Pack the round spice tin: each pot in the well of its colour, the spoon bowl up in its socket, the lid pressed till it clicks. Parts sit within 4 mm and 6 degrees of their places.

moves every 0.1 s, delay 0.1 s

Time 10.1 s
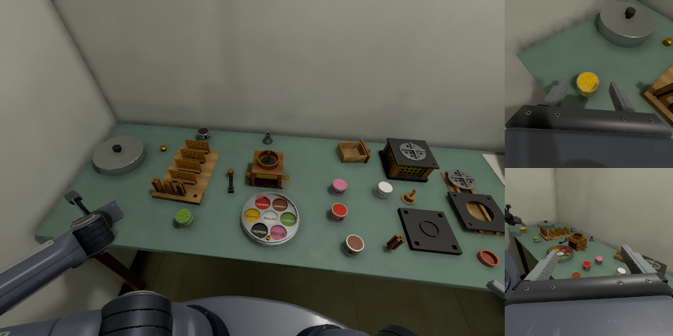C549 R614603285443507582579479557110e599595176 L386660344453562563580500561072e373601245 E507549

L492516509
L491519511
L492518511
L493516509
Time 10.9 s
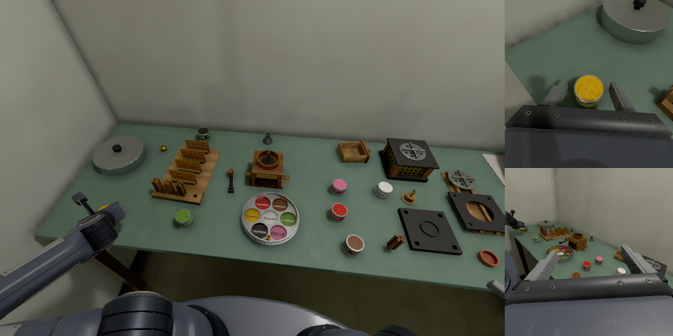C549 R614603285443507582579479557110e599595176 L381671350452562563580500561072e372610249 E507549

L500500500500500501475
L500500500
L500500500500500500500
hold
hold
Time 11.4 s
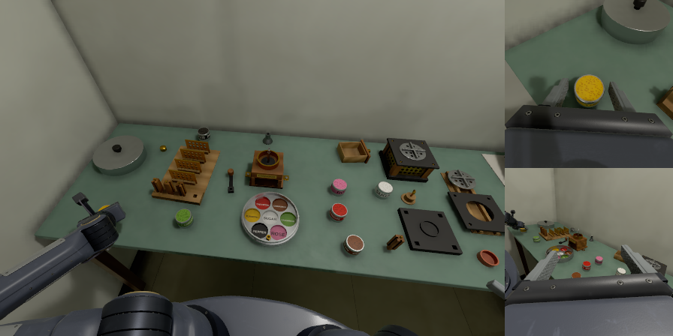C549 R614603285443507582579479557110e599595176 L381671350452562563580500561055e371610250 E507549

hold
hold
L500500500500500500494
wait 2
L501492500
L503484500500501500500
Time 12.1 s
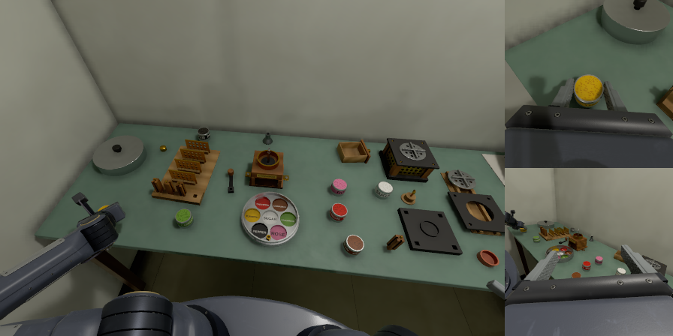C549 R614603285443507582579479557110e599595176 L381671350452562562580500561051e371610249 E507549

L518481501500507500500
L534481502500513500500
L544481503500517500500e503485501
L549480503500518500500
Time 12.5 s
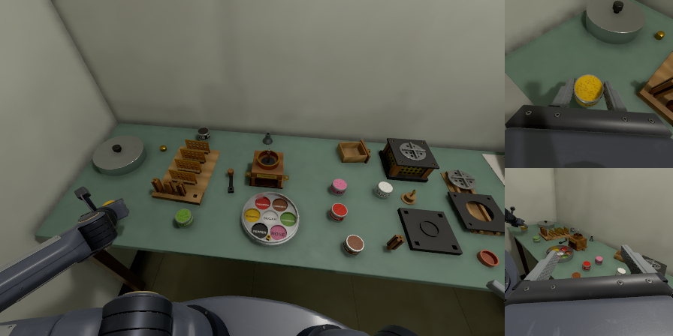C549 R614603285443507582579479557110e599595176 L393662351463562569588500547051e372602249 E507549

L552481502500519500500
L551484502500519500500
L551486502500519500500
L551488502500519500500
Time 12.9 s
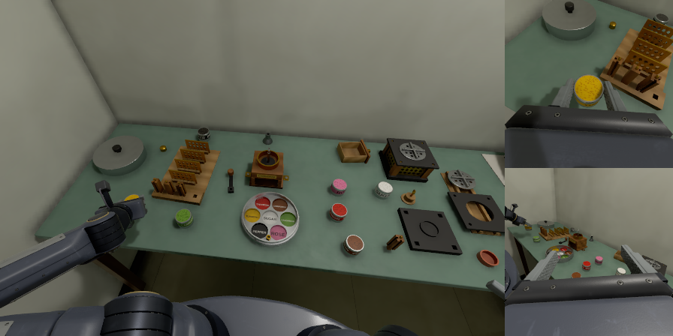C549 R614603285443507582579479557110e599595176 L412656351480562576597501525051e373596251 E507549

L550491501500519499500
L550494501500519499500e500497517
L549496501500518500500
L550498500500519500500
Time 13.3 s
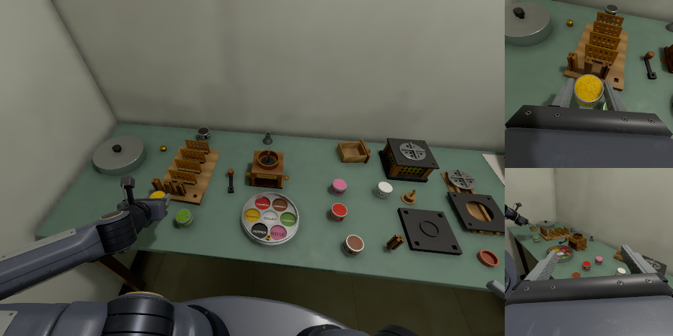C549 R614603285443507582579479557110e599595176 L433652351501562579600500498051e374592258 E507549

L551499500500519500500
L551500500500519499500
L551501499500519499500
L549501499500518500500
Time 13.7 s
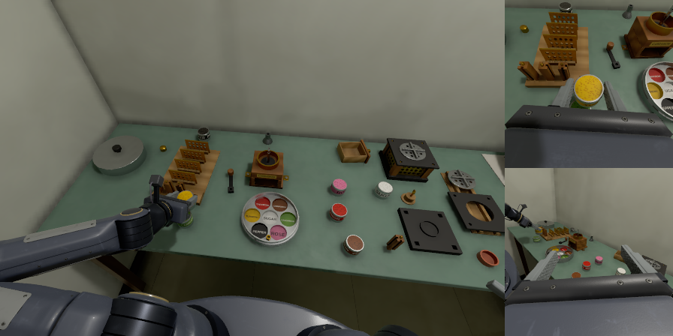C549 R614603285443507582579479557110e599595176 L455652351523562575596500470051e375592271 E507549

L549502499500518500500e508507540
L551503499500519500500e511508542
L549503498500519500500e514506540
L550503498500519500500
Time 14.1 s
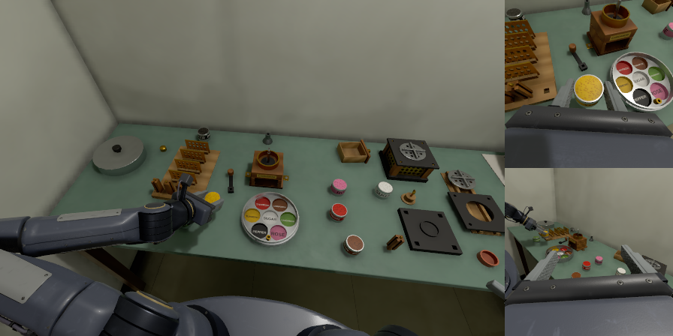C549 R614603285443507582579479557110e599595176 L476653350542562566584500446051e379594288 E507549

L550503498500519499500
L548504498500518499500
L539503497500515500500
L530503497500511500500
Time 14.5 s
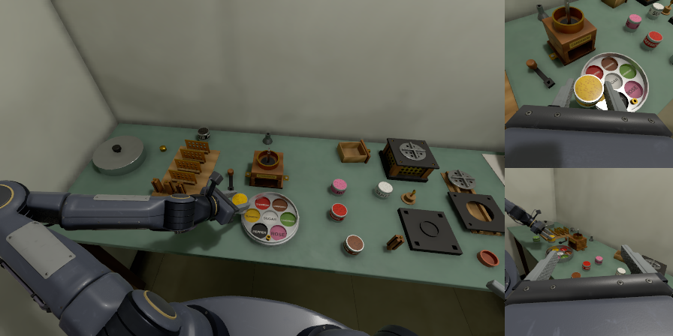C549 R614603285443507582579479557110e598595176 L497655349559561553567500426051e387596306 E507549

L517501499500507500500
hold
hold
L499499499
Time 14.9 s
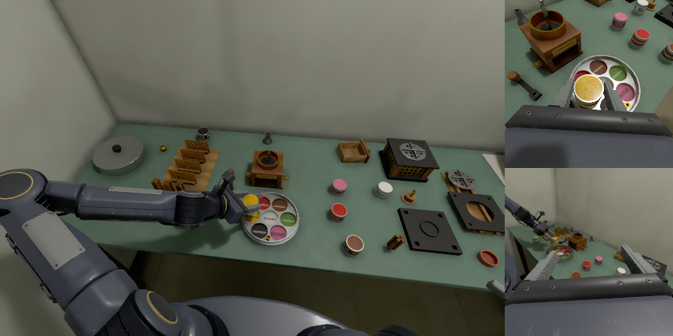C549 R614604285443507582579479557110e598595176 L503656349563562547560500420051e393595312 E507549

L500501499
L501509499
L502518499
L502521500
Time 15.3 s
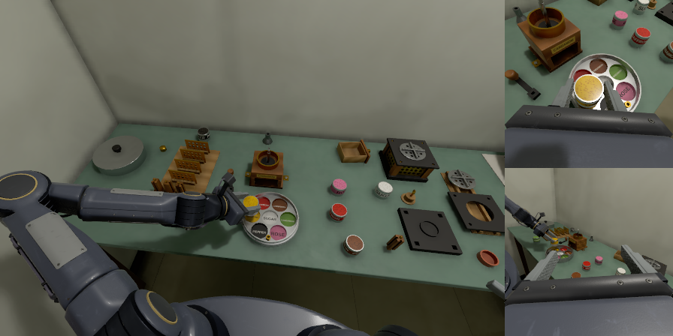C549 R614604285443507582579479557110e598595176 L504658349563562547560500420051e392597313 E507549

L502519499
L501516499
L500513499
L499512499e497518499
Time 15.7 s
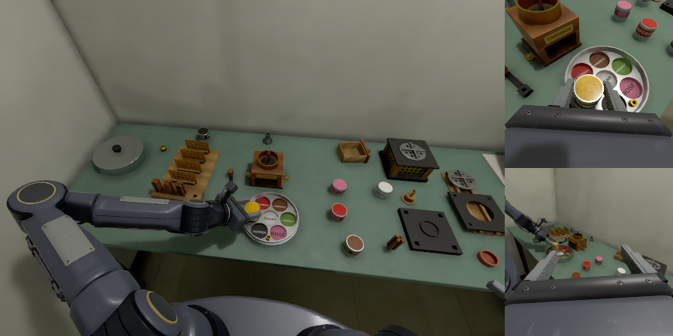C549 R614603285443507582579479557110e598595176 L504666349563562547560500420051e393608315 E507549

L499510500
L499506500
hold
L500500499
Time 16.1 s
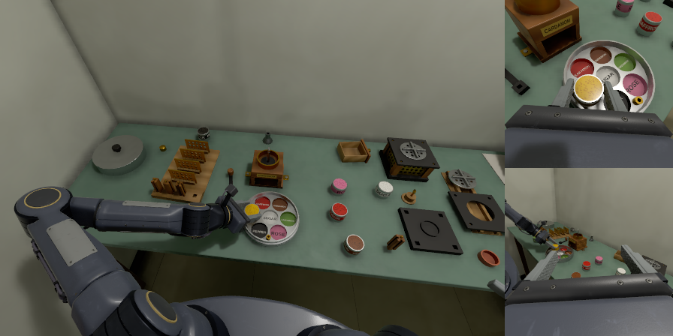C549 R614603285443507582579479557110e598595176 L504669349563562547560500420051e392614315 E507549

hold
L500500499500500500510
L500500500500500500506
hold
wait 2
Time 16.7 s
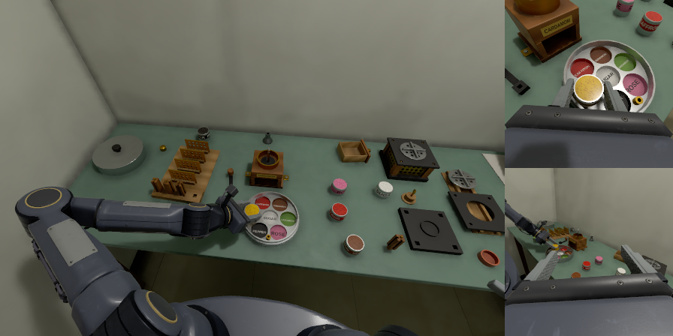C549 R614603285443507582579479557110e598595176 L504669349563562548560501420056e392614315 E507549

hold
L499498499
L499490499
L498481502500499500500
L491479516499495500500
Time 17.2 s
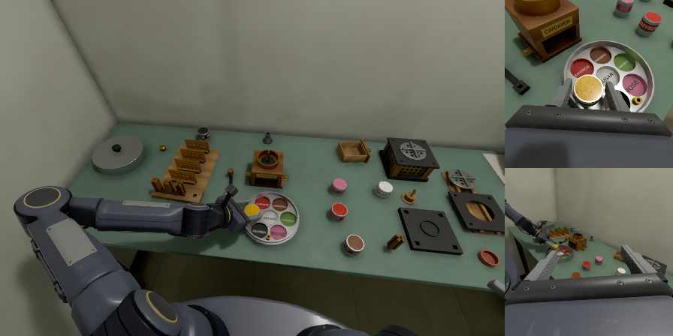C549 R614603285443507582579479557110e598595176 L504667349562562548561500420057e392609315 E507549

L482482531498491501515
L476483541497488501500
L474483544497487501500
L473484546497486501500
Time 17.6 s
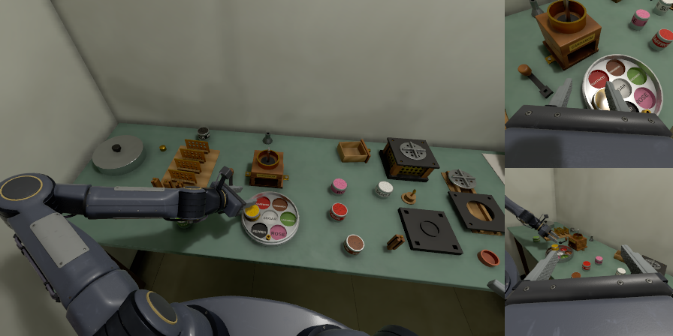C549 R614603285443507582579479557110e598595176 L498660360556564553569499428057e393598313 E507549

L472487547497486502500e508475499
L472490546497487502500e509482502
L471492547497486502500e509487504
L471494547497486501500e510493507
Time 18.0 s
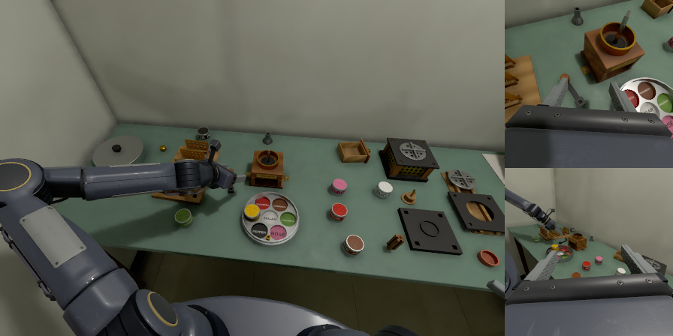C549 R614603285443507582579479557110e598595176 L487655380544568559582498443072e396587312 E507549

L471497547497486501500e510498510
L471499547497486502500e511503513
L471502546497486502500
L471504545497486502500
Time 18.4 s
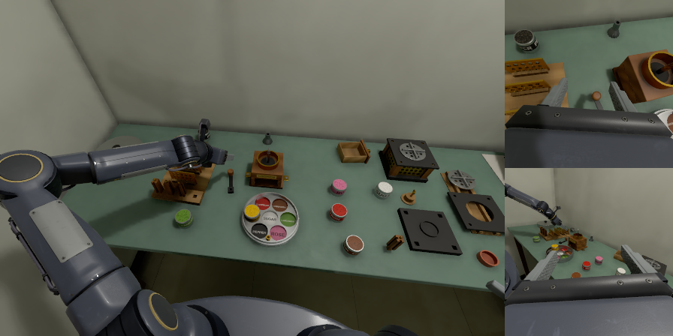C549 R614604285443507582579479557110e598595176 L475654400529571564592497461072e400586316 E507549

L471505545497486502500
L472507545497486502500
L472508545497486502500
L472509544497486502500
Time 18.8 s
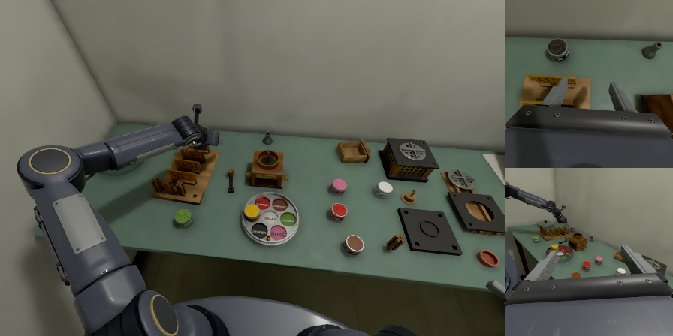C549 R614604285443507582579479557110e598595176 L463656420514575564598498480072e407591324 E507549

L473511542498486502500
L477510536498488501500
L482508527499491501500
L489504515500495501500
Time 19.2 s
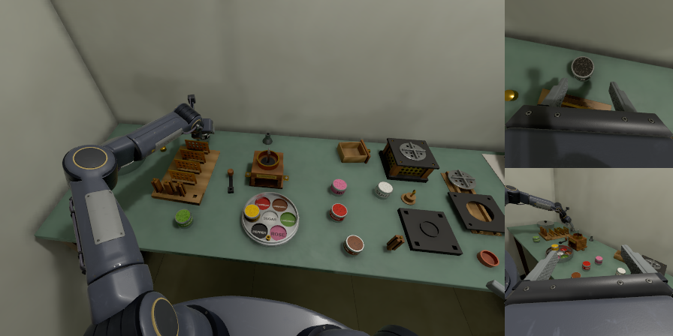C550 R614604285443507582579479557110e598595176 L452661438501578562600499500072e417600332 E507549

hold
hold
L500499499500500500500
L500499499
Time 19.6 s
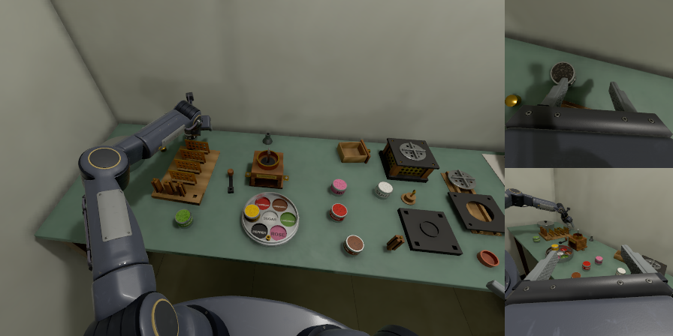C550 R614604285443507582579479557110e598595176 L450662442497579562600500504072e420602335 E507549

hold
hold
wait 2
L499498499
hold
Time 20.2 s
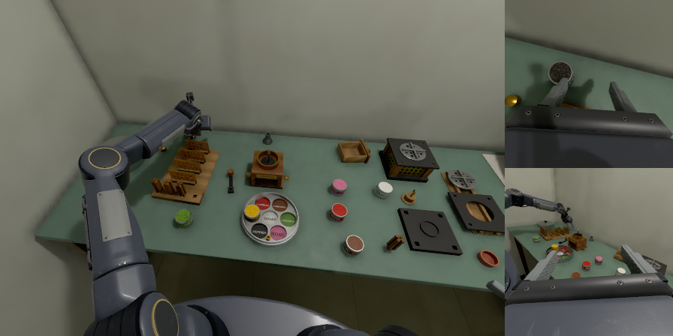C550 R614604285443507582579479557110e598595176 L450662442497579562600500504072e421602335 E507549

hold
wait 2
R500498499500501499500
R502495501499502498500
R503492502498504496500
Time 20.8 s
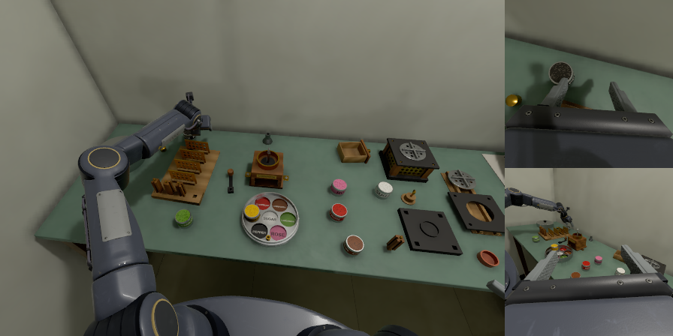C550 R614603285444508582580479557110e598595176 L450661441497579562600500504072e420602334 E507549

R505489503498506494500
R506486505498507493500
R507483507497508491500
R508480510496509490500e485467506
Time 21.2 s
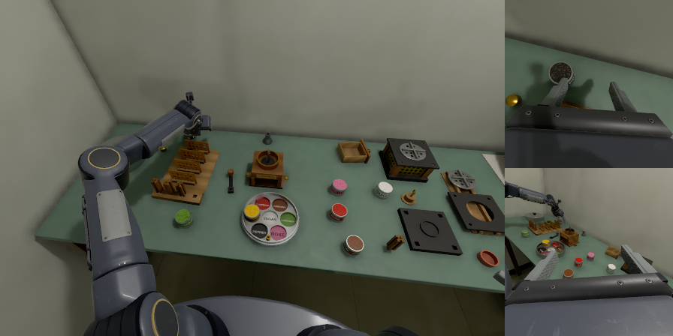C550 R617598287452515586582473551110e595589176 L450661442497579562600500504072e420602335 E507549

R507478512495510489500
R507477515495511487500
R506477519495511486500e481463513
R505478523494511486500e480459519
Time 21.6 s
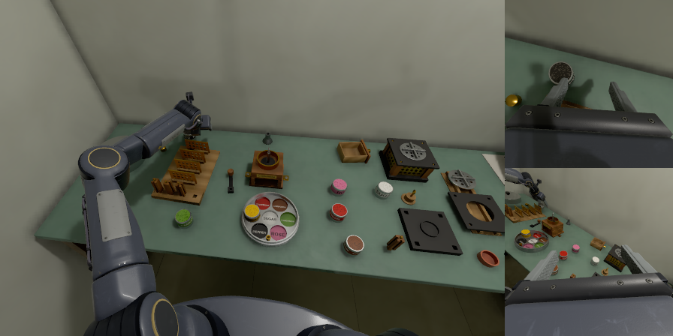C550 R620589293469529591583462541110e589575179 L450661441497579562600500504072e420602334 E507549

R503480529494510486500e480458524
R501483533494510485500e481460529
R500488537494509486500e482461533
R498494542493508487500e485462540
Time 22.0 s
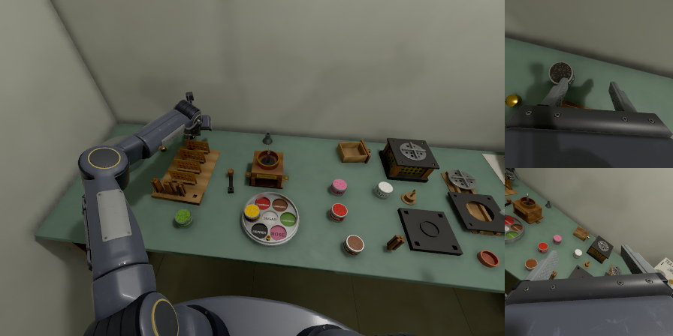C550 R621582306490542590579448533110e581558189 L450661441497579562600500504072e420602334 E507549

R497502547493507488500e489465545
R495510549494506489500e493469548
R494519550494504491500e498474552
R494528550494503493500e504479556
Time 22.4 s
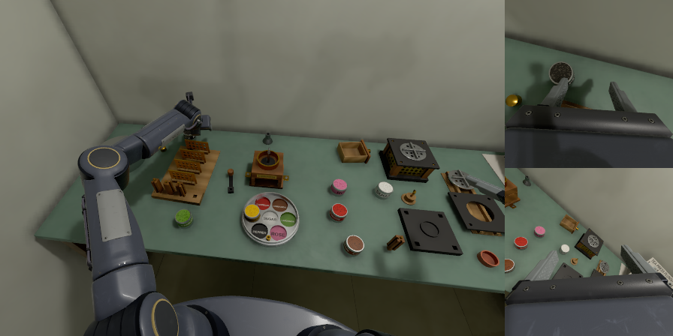C550 R620584327506552585573439532110e576542208 L450661441497579562600500504072e421602334 E507549

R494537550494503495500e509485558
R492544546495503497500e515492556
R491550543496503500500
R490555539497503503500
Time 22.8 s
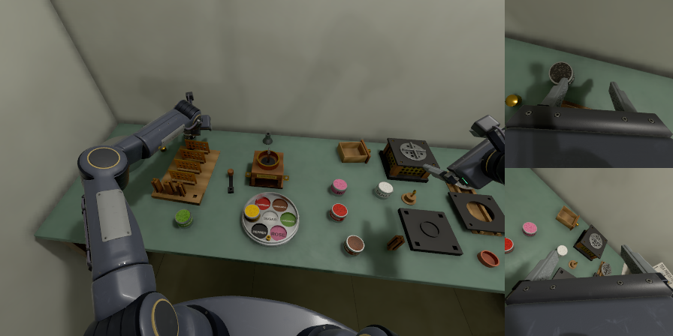C550 R617601348513559580570438535110e580536232 L450661441497579562600500504072e420602334 E507549

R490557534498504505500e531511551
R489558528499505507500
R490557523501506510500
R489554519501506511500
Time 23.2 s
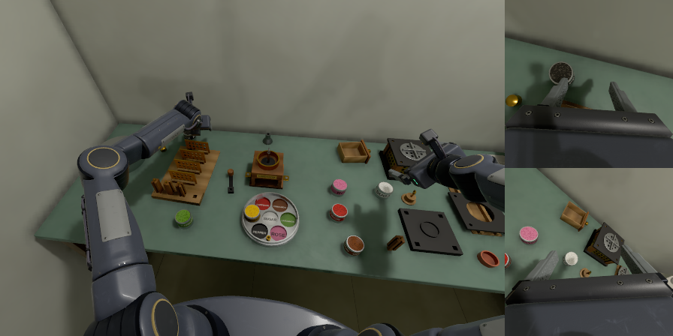C550 R613625362513562577577445532110e592540253 L450661441497579562600500504072e420602334 E507549

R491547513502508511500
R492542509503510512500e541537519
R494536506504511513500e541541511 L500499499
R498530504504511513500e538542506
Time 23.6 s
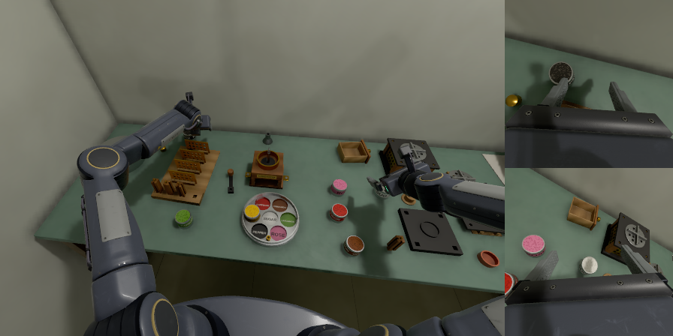C550 R610645367512562578589459519110e609553264 L450661441497579562600500504072e420602334 E507549

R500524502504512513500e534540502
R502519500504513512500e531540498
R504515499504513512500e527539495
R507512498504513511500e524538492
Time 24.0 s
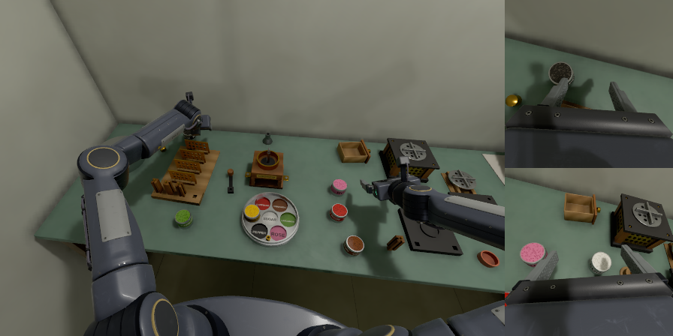C550 R610656369515560579598478498110e626574264 L450661441497579562600500504072e420602334 E507549

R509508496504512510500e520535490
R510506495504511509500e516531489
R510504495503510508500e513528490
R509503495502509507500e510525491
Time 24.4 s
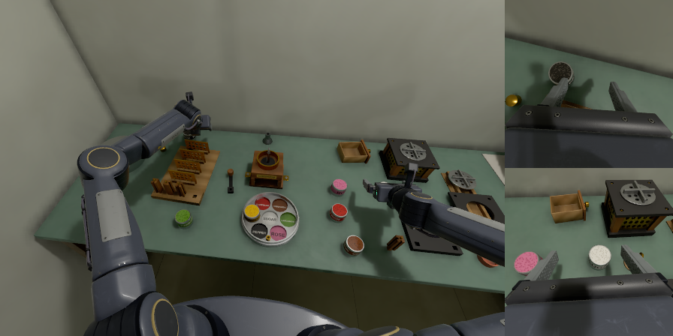C550 R614659367520558579598491482110e632585260 L450661441497579562600500504072e420602334 E507549

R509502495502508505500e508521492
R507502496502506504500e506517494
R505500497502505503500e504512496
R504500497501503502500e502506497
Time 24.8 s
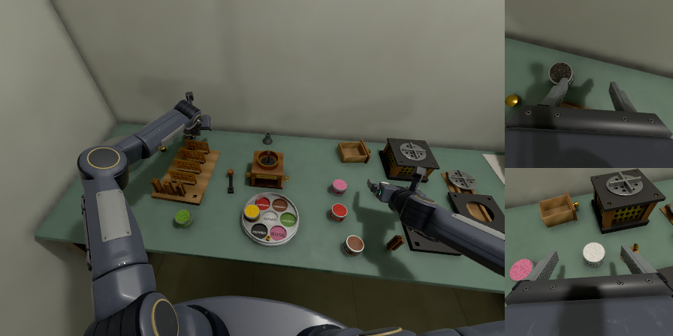C550 R618660366525557578596499471110e636595256 L450661441497579562600500504072e420602334 E507549

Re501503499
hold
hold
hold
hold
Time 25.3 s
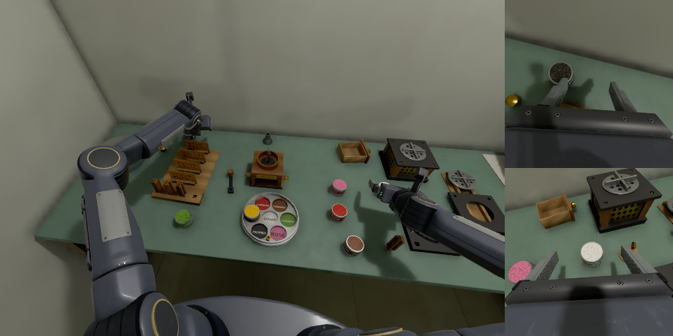C550 R618660365525557578595500470110e636595255 L450662441497579562600500504072e420602334 E507549

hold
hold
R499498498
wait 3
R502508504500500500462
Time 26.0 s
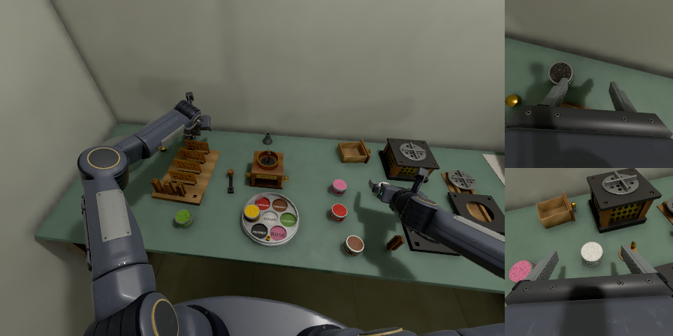C550 R618660365525557578595500470110e636595255 L450662441497579562600500504072e420602334 E507549

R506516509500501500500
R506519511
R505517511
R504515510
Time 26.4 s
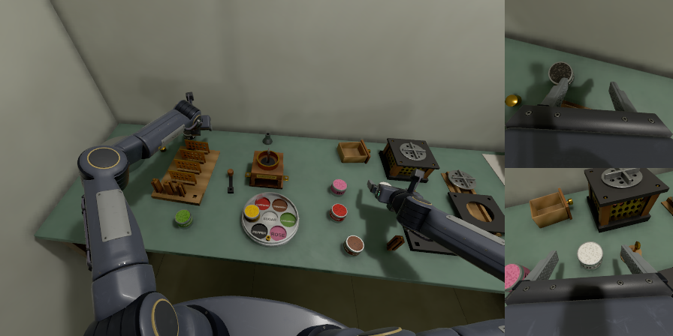C550 R620667369525558578595500469106e637600258 L450662441497579562600500504072e420602334 E507549

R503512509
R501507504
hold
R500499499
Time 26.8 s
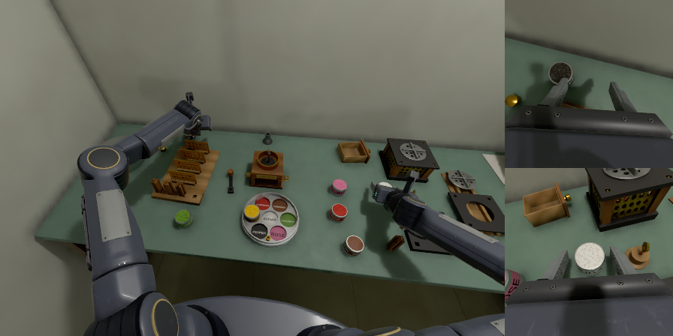C550 R621671372525558578595500469072e637606261 L450662441497579562600500504072e420602334 E507549

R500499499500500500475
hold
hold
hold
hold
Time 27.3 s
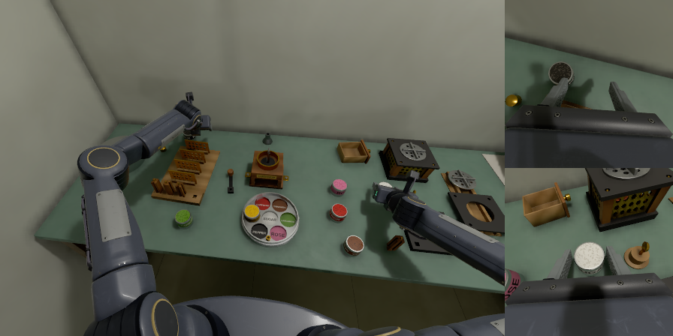C550 R622671372525558578595500469052e637606261 L450662441497579562600500504072e420602334 E507549

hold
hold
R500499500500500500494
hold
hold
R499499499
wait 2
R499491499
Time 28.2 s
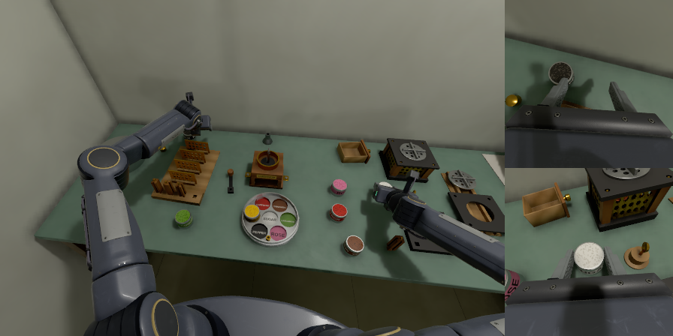C550 R622671372525558578595500469051e637606261 L450662441497579562600500504072e420602334 E507549

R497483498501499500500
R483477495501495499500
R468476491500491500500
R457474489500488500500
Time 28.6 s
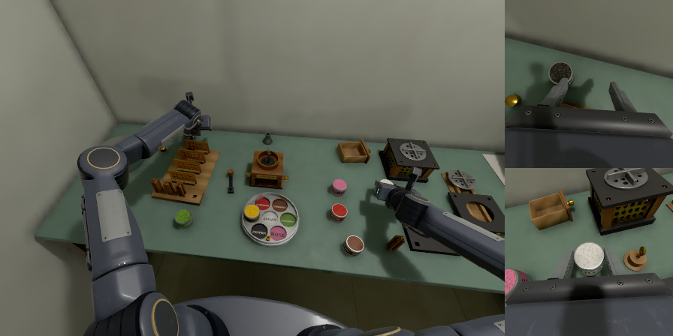C550 R619666371523557579596500472051e637601260 L450662441497579562600500504072e420602334 E507549

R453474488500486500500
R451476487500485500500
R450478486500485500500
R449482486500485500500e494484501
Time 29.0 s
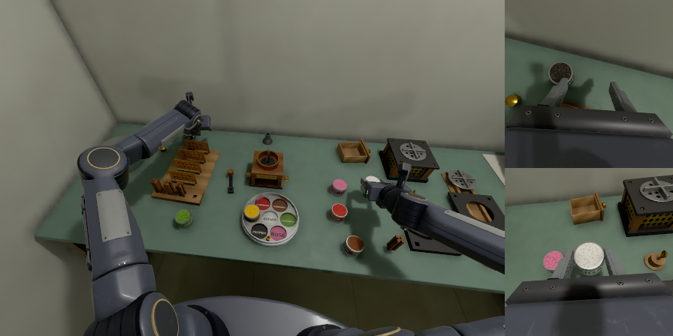C550 R600656367508557582600500491051e634589259 L450662441497579562600500504072e420602334 E507549

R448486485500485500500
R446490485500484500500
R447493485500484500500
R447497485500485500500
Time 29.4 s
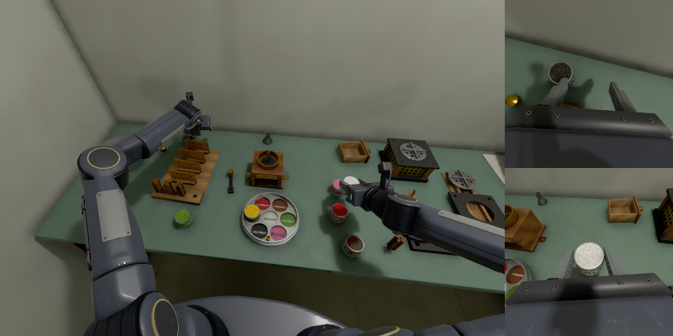C550 R578650361490557581599500513051e632583260 L450661441497579562600500504072e420602334 E507549

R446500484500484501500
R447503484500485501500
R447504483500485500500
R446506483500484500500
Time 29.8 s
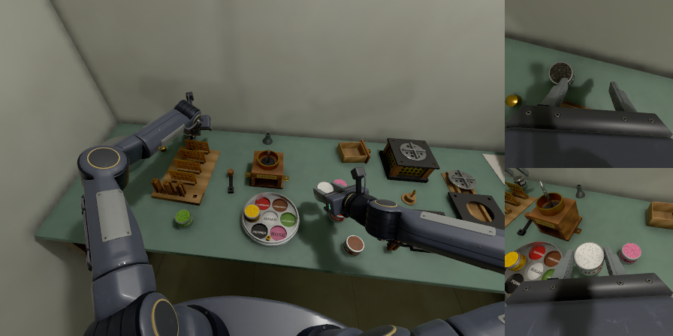C550 R552650354469557576593500537051e629585271 L450661441497579562600500504072e420602334 E507549

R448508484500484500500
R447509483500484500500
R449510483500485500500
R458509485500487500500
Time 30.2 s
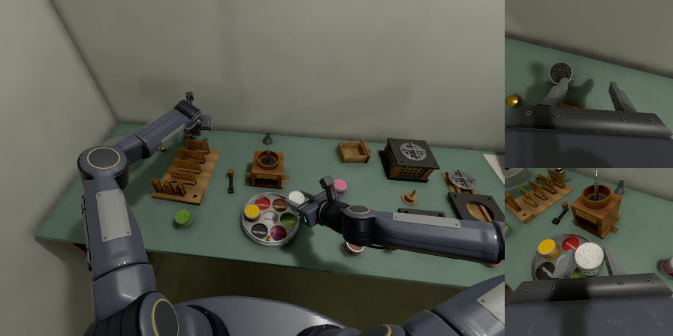C550 R533653349455557568583500555051e627590282 L450662441497579562600500504072e420602334 E507549

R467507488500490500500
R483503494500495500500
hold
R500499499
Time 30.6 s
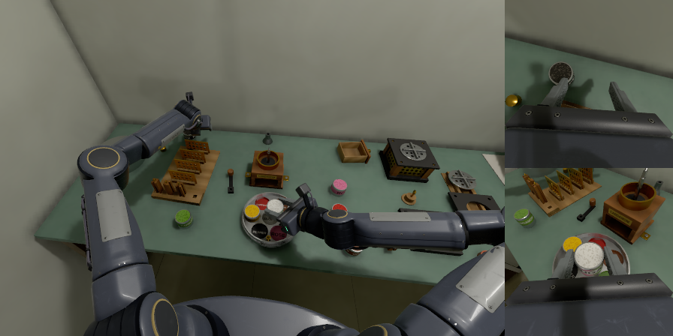C550 R519656344446558561574500567051e622595292 L450662441497579562600500504072e420602334 E507549

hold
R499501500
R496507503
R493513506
